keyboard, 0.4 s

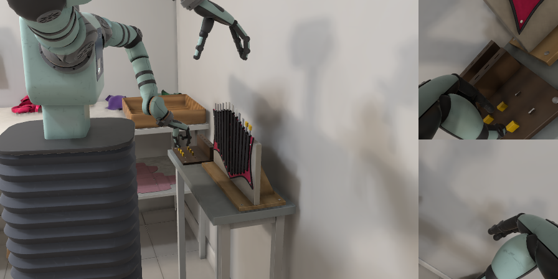R 23 98 929, 0 100 0, 99 0 14, 81, tips 13 -10 103, 18 89 104, 3 90 105. L -106 533 1662, 9 100 3, -94 9 -34, 11, tips 13 -23 104, 13 -56 105, 5 -37 62. Base. Camera 581, 0 29 96, 100 0 0

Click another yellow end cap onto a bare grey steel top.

L> f13 s1 x1
